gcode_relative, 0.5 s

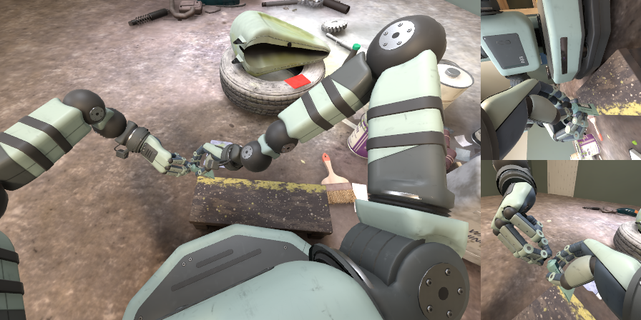R 440 -24 232, 0 69 -73, 100 0 -1, 18, tips 13 22 105, 20 52 105, 5 52 105, -8 36 47. L 441 1 259, 0 -73 -68, 99 11 -13, 3, tips 14 -31 105, 21 -52 106, 5 -43 104, -9 -37 47. Camera 118 -26 736, 50 -20 -84, -37 -93 0

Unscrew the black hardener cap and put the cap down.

T1 G91 G1 X15.3 Y-19.6 Z-28.8 A-4.9 B-2.7 C6.6 S2.6
T2 G91 G1 X-6.0 Y29.6 Z1.2 A4.6 B-1.5 C-4.0 S0.0
